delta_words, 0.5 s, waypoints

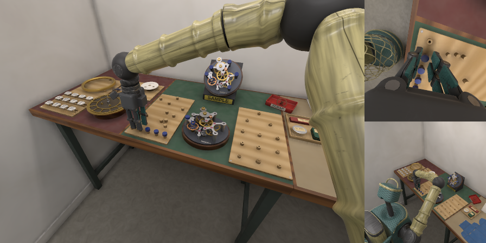R -178 410 523, 1 100 0, 37 0 93, 24. Base. Camera 453, 0 61 79, 100 0 0

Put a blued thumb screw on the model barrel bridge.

R down 9 near 1 close 12 B500500500
